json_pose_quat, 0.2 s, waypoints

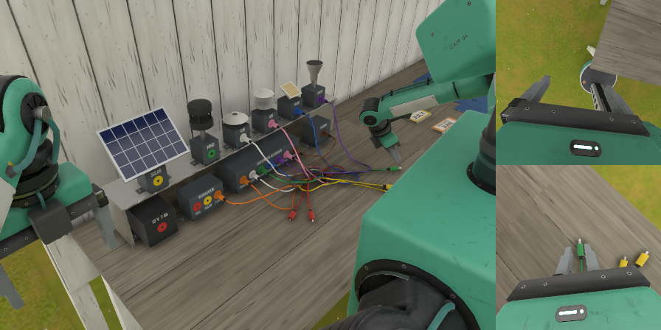R 432 -675 64, -32 -39 -86, -78 62 1, 24. L 413 388 453, 0 1 -100, 0 -100 -1, 110. Base. Camera 18 453 814, 58 -58 -57, -73 -68 -5
{"right": {"position": [0.432, -0.675, 0.064], "rotation": [0.238, 0.420, -0.869, 0.111], "gripper": 0.024}, "left": {"position": [0.413, 0.388, 0.453], "rotation": [0.003, -1.000, 0.000, -0.002], "gripper": 0.110}, "base": [0.000, 0.000, 0.000]}

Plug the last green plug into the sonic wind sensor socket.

{"right": {"position": [0.431, -0.674, 0.047], "rotation": [0.241, 0.397, -0.880, 0.104]}, "left": {"position": [0.412, 0.388, 0.453]}}
